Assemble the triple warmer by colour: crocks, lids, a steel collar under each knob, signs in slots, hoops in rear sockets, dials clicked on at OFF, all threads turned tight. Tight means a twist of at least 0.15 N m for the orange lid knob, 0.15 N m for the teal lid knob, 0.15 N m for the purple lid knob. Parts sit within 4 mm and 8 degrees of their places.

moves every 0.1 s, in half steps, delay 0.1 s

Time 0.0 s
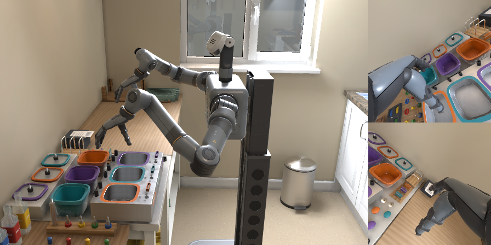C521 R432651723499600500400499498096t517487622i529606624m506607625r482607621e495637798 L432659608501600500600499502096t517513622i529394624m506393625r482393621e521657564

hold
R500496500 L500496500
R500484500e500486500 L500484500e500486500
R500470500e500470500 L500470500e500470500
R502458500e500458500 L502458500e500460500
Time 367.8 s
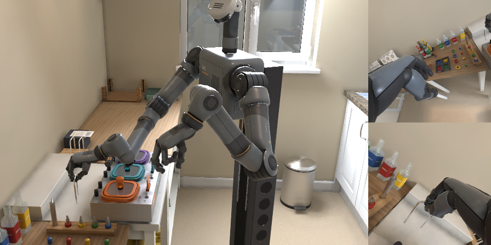C521 R394688582460592498408460498000t517540623i524551624m506551623r486543556e473642666 L492629502501600501593499536036t517480624i526427624m506427624r487460567e566647538

R502530500
R502522500
R502518500
R500516500t501503499
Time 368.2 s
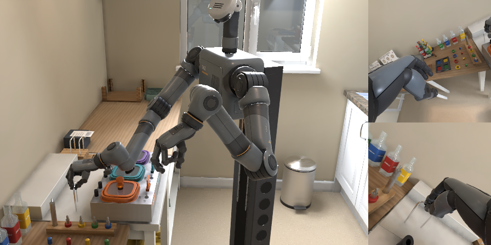C521 R394694582460592497408460498000t517540623i524551624m506551623r486543556e474642664 L492629502501600501593499536036t517480624i526427624m506427624r487460567e566647538

R500510500t500501500i500499500m500501500
Rt500496500i501506500m500505500r500499505
Rt500490501i501510500m500511501r500497506
Rt500490501i501511500m500512501r500498507
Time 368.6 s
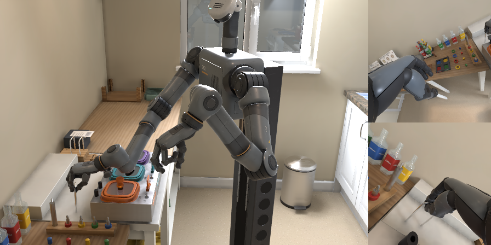C521 R394696582460592497408460498000t516538623i524553624m506553623r487542559e474642664 L492629502501600501593499536036t517480624i526427624m506427624r487460567e566647538

Rt500493500i501509500r500499505
Rt500497500r500500504
Rr500500503
hold
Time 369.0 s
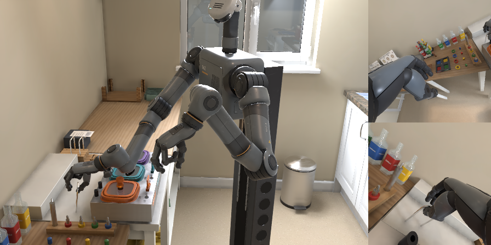C521 R394696582460592497408460498018t516529623i525563624m506564624r487540566e474642664 L492629502501600501593499536036t517480624i526427624m506427624r487460567e566647538

hold
hold
hold
R500498502500498500500
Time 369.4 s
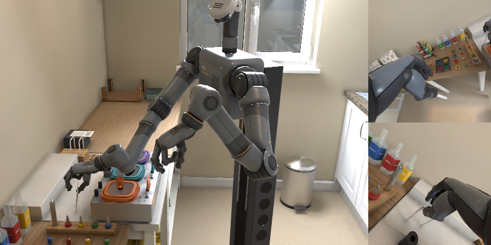C521 R394696582460592497408460498018t516529623i525564624m506564624r487540567e474642664 L492629502501600501593499536036t517480624i526427624m506427624r487460567e566647538

R499498504500494500500
R499498504500494500500
R499496504500494500500
R500496502500494500500
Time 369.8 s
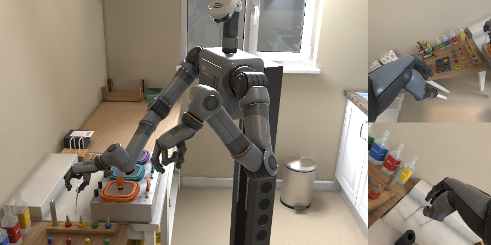C521 R394696583460592496408460495018t516529623i525564624m506564624r487540567e474643667 L492629502501600501593499536036t517480624i526427624m506427624r487460567e566647538

R499498504500494500500
R502498502500494500500
R499498504500494500500
R499496504498494500500
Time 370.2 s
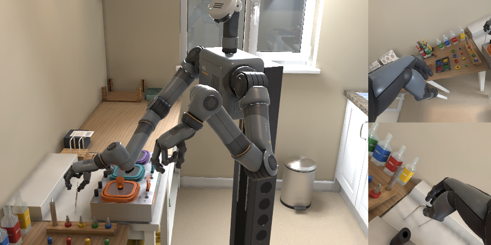C521 R394695583461592494409460491018t516529624i525564624m506564624r487540567e473643670 L492629502501600501593499536036t517480624i526427624m506427624r487460567e566647538

R499496504500494500500
R499498504500494500500
R500498502500494500500
R500498502500494500500
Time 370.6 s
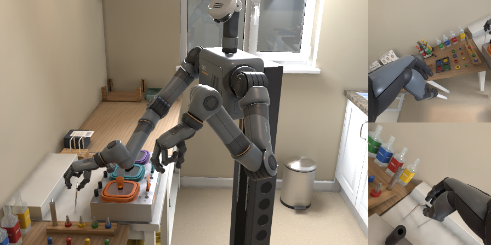C521 R394695584461592492409460487018t516529624i525564624m506564624r487540567e472643673 L492629502501600501593499536036t517480624i526427624m506427624r487460567e566647538

R500496502500494500500
R499496504500494500500
R501498504500494500500
R501498504500494500500
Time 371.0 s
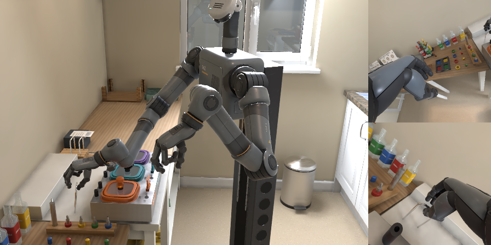C521 R394694584461592490410460482018t516529624i525564624m506564624r487540567e472644675 L492629502501600501593499536036t517480624i526427624m506427624r487460567e566647538

R499498504500494500500
R500498502500494500500
R500496502500494500500
R499496504500494500500
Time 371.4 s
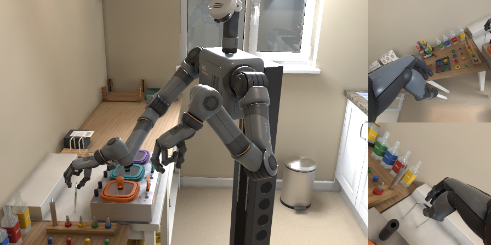C521 R394693585461592489411460478018t516529624i525564624m506564624r487540567e471644678 L492629502501600501593499536036t517480624i526427624m506427624r487460567e566647538

R499498504500494500500
R500498502498494500500
R500498502500496500500
R500498502500498500500
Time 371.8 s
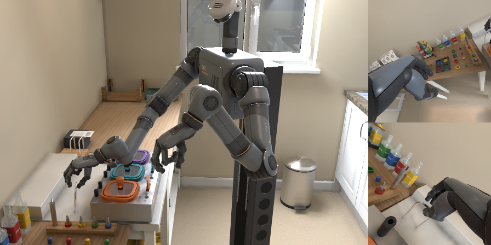C521 R394693585462592487412460475018t516529623i525564624m506564624r487540567e470644680 L492629502501600501593499536036t517480624i526427624m506427624r487460567e566647538

hold
hold
Rt500503500i500498500m500498500
Rt500505500i500496500m500496500
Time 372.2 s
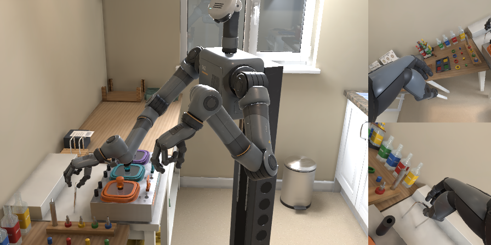C521 R394693585462592487412460474016t516530624i525563624m506563624r487540567e470644680 L492629502501600501593499536036t517480624i526427624m506427624r487460567e566647538

Rt500505500m500496500
Rt500505500i500496500m500495500
Rt500504500i500496500m500495500
Rt500504500i500496500m500495500
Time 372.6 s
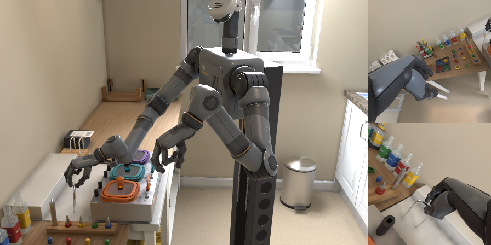C521 R394693585462592487412460474006t517535624i525559624m506558624r487540567e470644680 L492629502501600501593499536036t517480624i526427624m506427624r487460567e566647538

Rt500504500i500496500m500495500
Rt501500500i500499500m500495500
Rt501503499m500499499
Rt501507497i500498499m500498498r500500498
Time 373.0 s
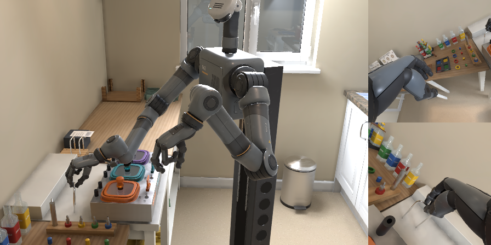C521 R394693585462592487412460474003t517536624i524557625m506555625r487540567e470644680 L492629502501600501593499536036t517480624i526427624m506427624r487460567e566647538

Rt501510497i500497499r500500497
Ri500496499m500497499
Rt500507498r500500497
Ri500495498m500496498r500500497
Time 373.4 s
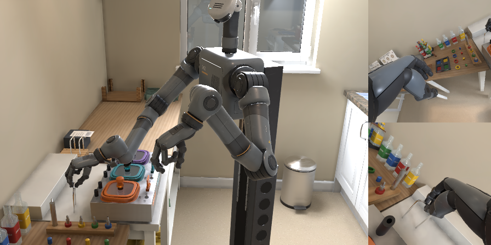C521 R394693585462592487412460474002t517538623i524557625m506555625r487540563e470644680 L492629502501600501593499536036t517480624i526427624m506427624r487460567e566647538

hold
R500498500r500500497
R500494500
R500486502
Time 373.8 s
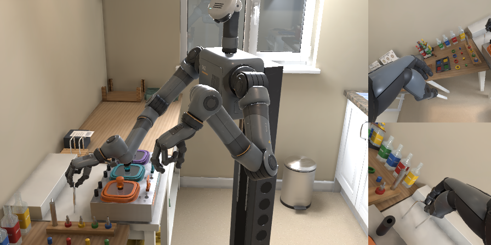C521 R394692585462592487412460474002t516537623i524556624m506555624r487540560e470644680 L492629502501600501593499536036t517480624i526427624m506427624r487460567e566647538

R500476502i500497499r500501497
R502466500e488490510
R508452499500502500500
R514440500500504500500
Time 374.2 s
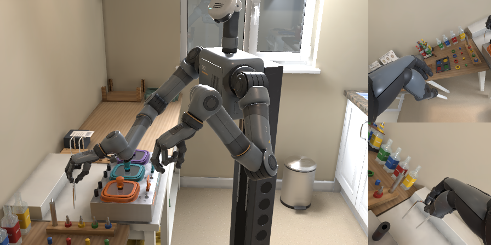C521 R395685586462591487412460475002t516537623i524557624m506555624r487541557e468642682 L492629502501600501593499536036t517480624i526427624m506427624r487460567e566647538

R527432498500508498500m500497499r500502499
R537428497502512498500
R551428496502516500500
R560432493502520500500e503500478
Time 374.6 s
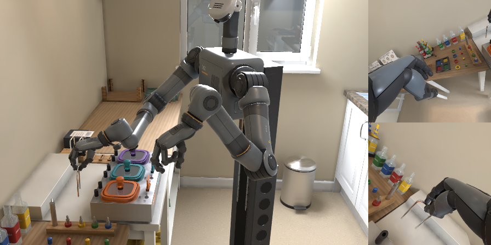C521 R403670585461592490410460482002t516537623i524556624m506555625r486543556e469642682 L492629502501600501593499536036t517480624i526427624m506427624r487460567e566647538

R564442491500522500500
R560458493500520498500 L500500500
R549478495502516498500
R537492497502512500500
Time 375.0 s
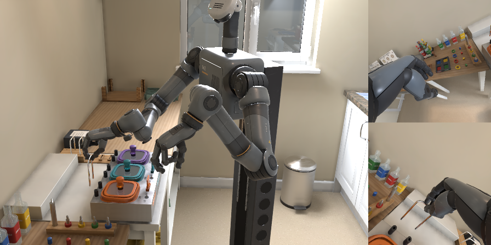C521 R415660584461592496408461495002t516537623i524556624m506555625r486543556e471643676 L492629502501600501593499536036t517480624i526427624m506427624r487460567e566647538

R525504498502508500500
R512510498500506500500
R504512499
R502510500
